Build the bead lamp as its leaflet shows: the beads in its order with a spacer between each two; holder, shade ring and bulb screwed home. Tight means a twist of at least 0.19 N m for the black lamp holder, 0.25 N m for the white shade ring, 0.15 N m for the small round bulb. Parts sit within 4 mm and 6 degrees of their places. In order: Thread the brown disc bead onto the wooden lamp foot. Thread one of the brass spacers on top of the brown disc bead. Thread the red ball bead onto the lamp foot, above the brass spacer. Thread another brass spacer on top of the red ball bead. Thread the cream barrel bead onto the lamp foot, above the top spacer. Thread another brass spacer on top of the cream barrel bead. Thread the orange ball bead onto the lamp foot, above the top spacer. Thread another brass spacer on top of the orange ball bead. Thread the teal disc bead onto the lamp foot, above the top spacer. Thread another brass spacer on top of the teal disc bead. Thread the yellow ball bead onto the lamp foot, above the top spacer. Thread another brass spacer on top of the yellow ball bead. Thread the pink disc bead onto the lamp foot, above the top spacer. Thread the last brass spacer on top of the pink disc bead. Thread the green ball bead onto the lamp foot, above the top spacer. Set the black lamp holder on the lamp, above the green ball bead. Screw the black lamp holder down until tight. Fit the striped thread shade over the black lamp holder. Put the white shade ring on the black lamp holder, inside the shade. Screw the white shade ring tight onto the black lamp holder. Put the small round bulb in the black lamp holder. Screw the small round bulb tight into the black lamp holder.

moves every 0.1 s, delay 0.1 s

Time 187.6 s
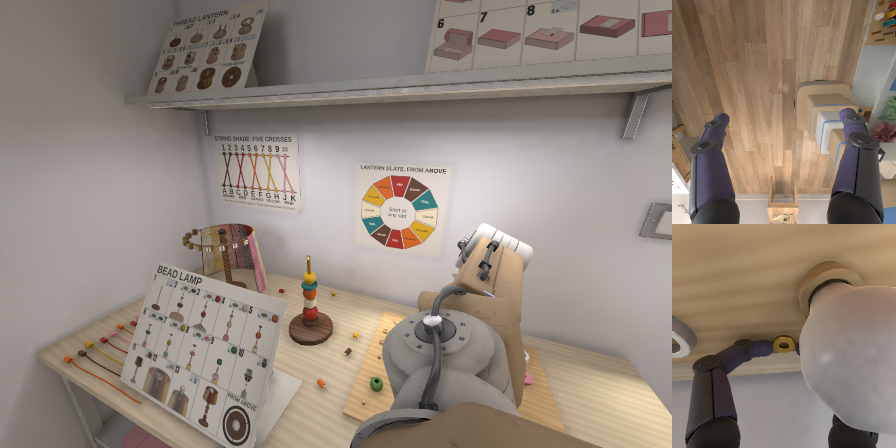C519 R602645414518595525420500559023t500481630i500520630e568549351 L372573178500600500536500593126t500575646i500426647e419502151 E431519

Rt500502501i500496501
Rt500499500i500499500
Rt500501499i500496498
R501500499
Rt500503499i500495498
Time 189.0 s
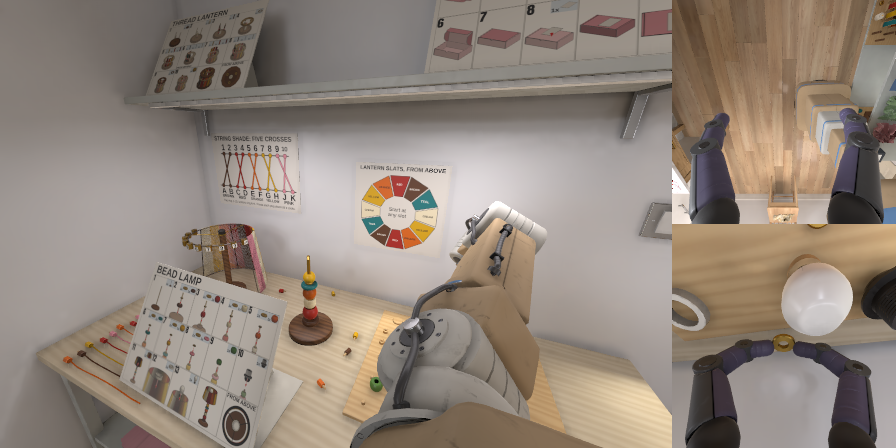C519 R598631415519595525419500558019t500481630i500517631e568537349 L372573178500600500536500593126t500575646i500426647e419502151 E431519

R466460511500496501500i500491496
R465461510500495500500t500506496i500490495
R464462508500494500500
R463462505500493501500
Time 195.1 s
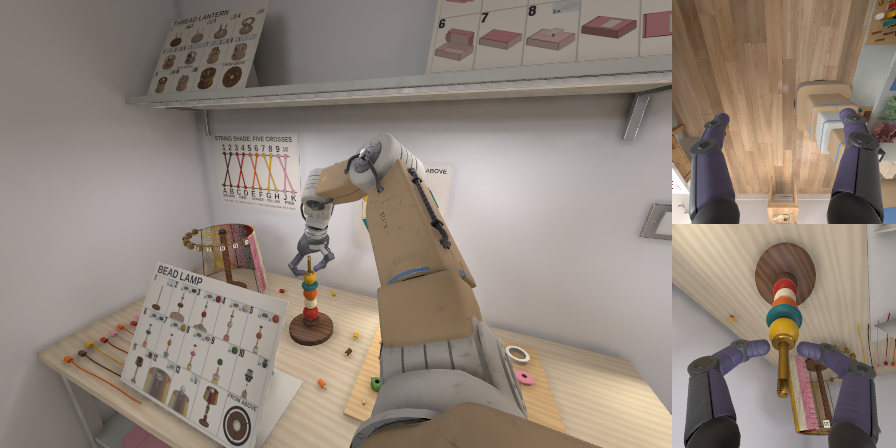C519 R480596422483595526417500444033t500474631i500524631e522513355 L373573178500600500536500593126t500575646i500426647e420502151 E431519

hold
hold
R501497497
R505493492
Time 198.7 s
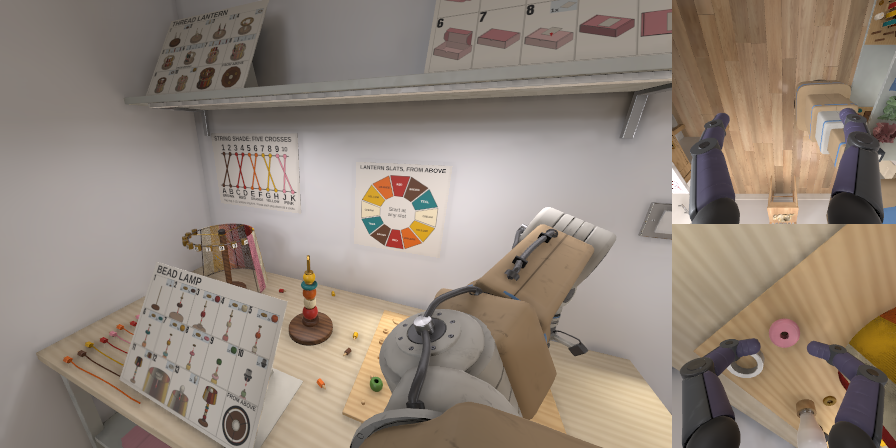C519 R618637376499600500412500452050t500466632i500533633e581537337 L372573178500600500536500593126t500575646i500426647e419503152 E431519

R500501499
R500499499
hold
R500499499
R500503499
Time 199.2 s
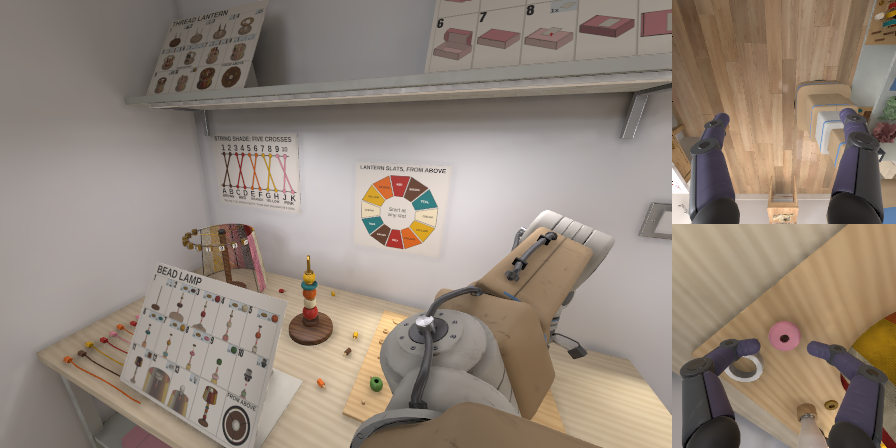C519 R618639376500600500412500452050t500466632i500533633e581538337 L372573178500600500536500593126t500575646i500426647e419502152 E431519

R499508498
R500510498
R500509499
R500506499
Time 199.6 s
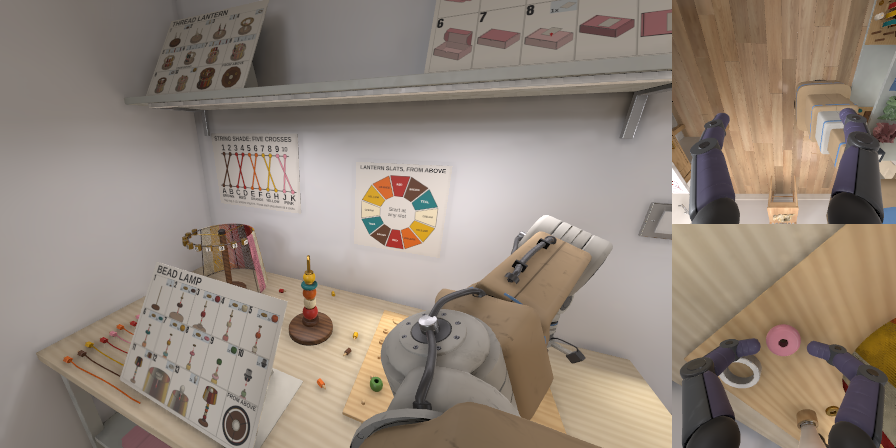C519 R617641375500600500412500452050t500466632i500533633e582541337 L372573178500600500536500593126t500575646i500426647e419502152 E431519

R500504499
R501502498
hold
hold
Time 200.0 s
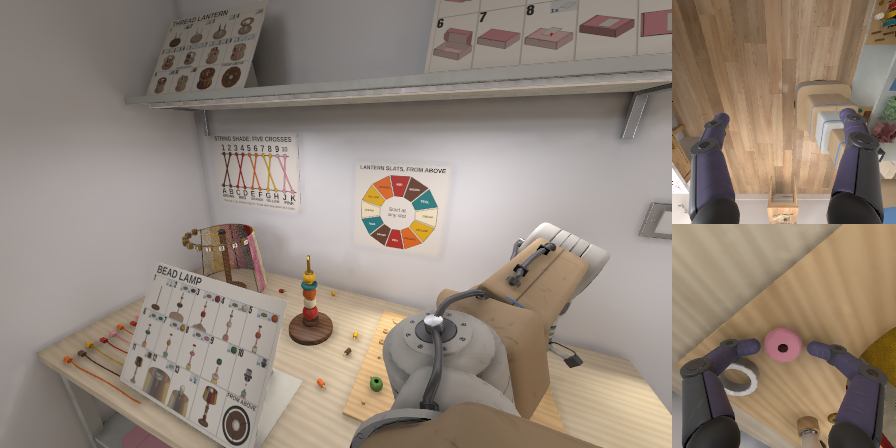C519 R617644375500600500412500452050t500466632i500533632e582544337 L372573178500600500536500593126t500575646i500426647e419502152 E431519

Ri500501500
Rt500506498i500495498
R501500499t500501499i500499500
R500500499t500503498i500494499
R500500499t500505497i500491496
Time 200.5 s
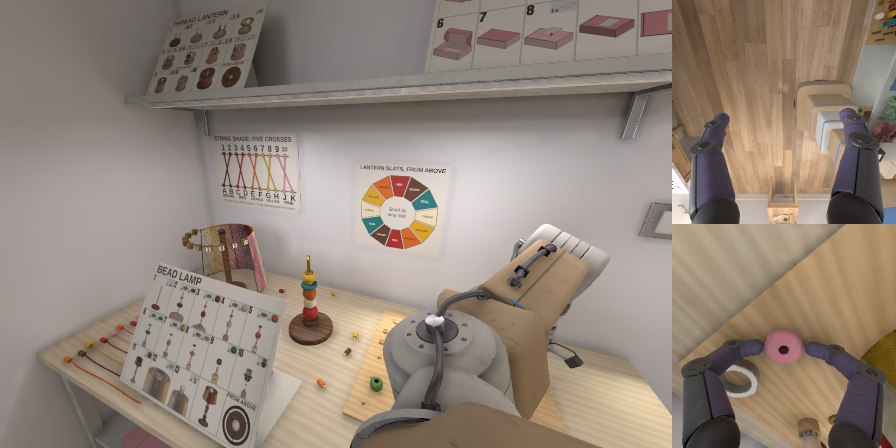C519 R618645375500600500412500452045t500469631i500531631e582544337 L372573178500600500536500593126t500575646i500426647e419502152 E431519

Rt500507497i500490496
Rt500509498i500489496
hold
hold
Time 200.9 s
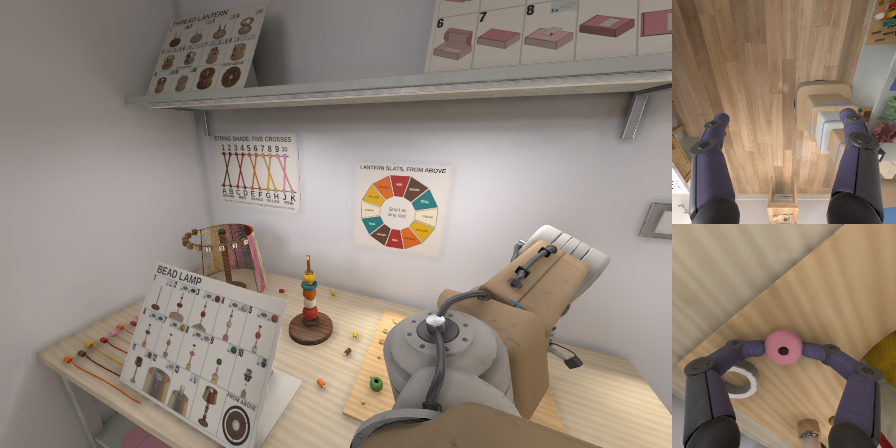C519 R617645375500600500412500452036t500473629i500526629e582544337 L372573178500600500536500593126t500575646i500426647e419502152 E431519

R500493499t500506498
R500486499e502494497
R497473502e501486497
R492461506t500506498i500493498e497473499
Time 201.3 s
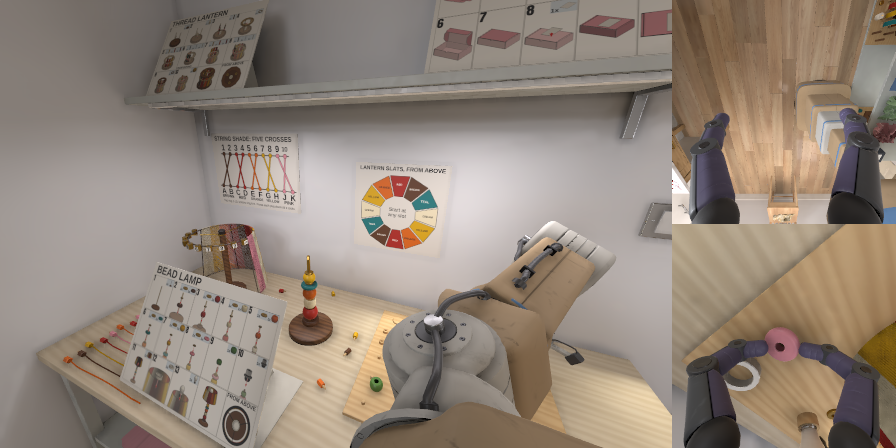C519 R617641376500600501412500452026t500477628i500520628e582543336 L372573178500600500536500593126t500575646i500426647e419503151 E431519

R485455511t500505499i500495499
R478456515t500498503i500504504
R484473510t500497503
R494490503
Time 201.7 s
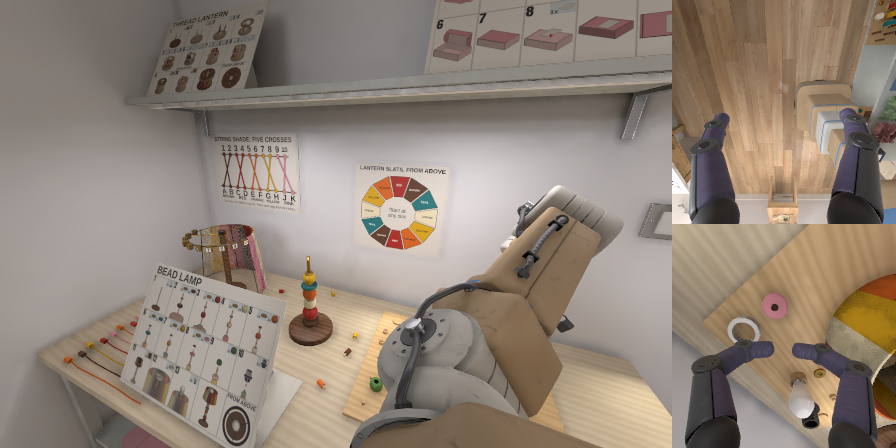C519 R610624381501600501412501452021t500480629i500517629e580530336 L372573178500600500536500593126t500575646i500426647e419503152 E431519

Rt500499500
R501499499500500500500t500499500i500502500
R502497498500503500500t500488501i500513502
R504495496501507501500t500488502
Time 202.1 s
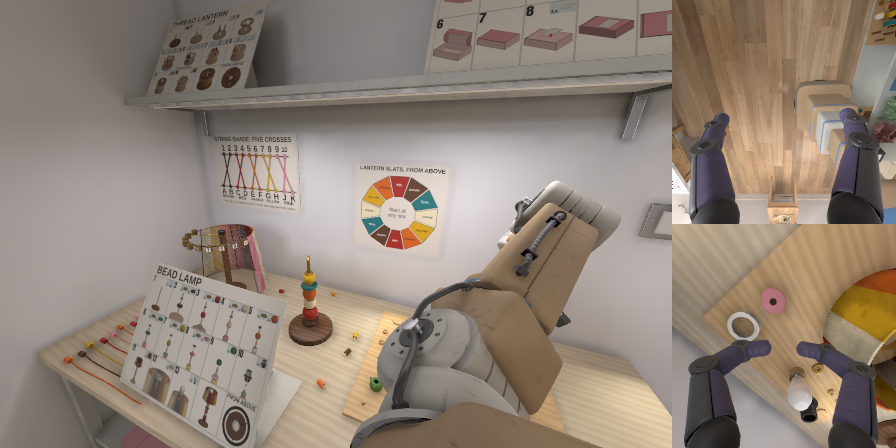C519 R610623381501600500412501453027t500478630i500522631e579528337 L372573178500600500536500593126t500575646i500426647e419503151 E431519

R506495495501514502500
R508495495502520501500
R509497496503523500500
R508499496503524501500
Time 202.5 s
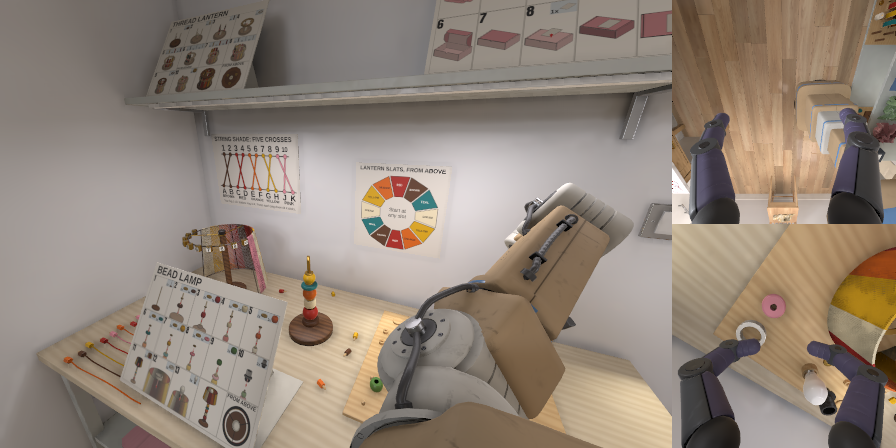C519 R613622380500600503403500474050t500466632i500533633e581529335 L372573178500600500536500593126t500575646i500426647e419503151 E431519

R508501496502525501500
R508502496502524500500
R507504496503524499500
R507505496503524499500
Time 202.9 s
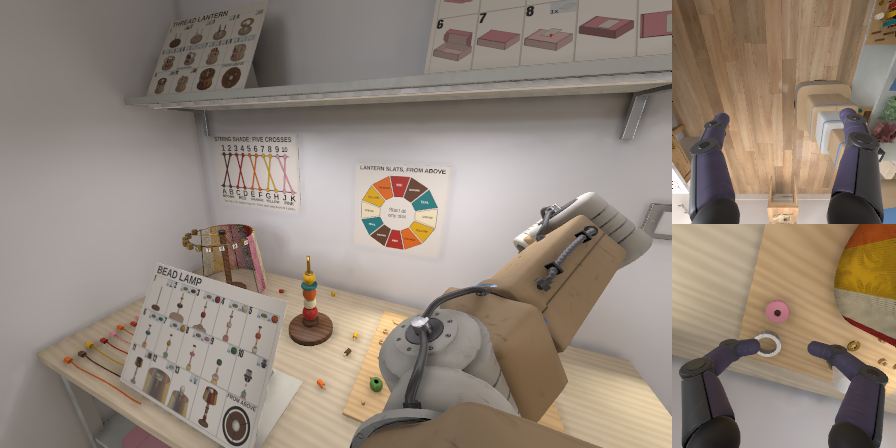C519 R616623379500600506401500511051t500466632i500533633e584531332 L372573178500600500536500593126t500575646i500426647e419503151 E431519

R506507496502524499500
R505509497502525499500
R504512497502524499500
R502515496502523499500
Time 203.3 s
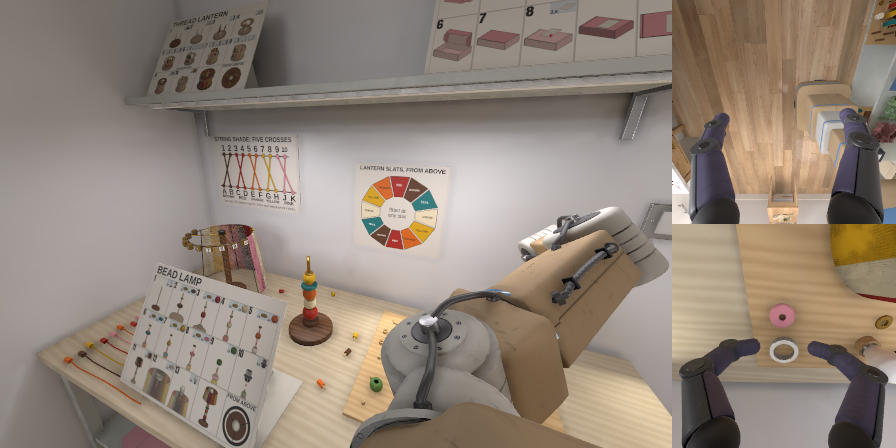C519 R618627378504599509411500546051t500466632i500534633e587535328 L372573178500600500536500593126t500575646i500426647e419503152 E431519

R501519496502521498500
R500521496502518498500
R499518496501513499500
R499513497
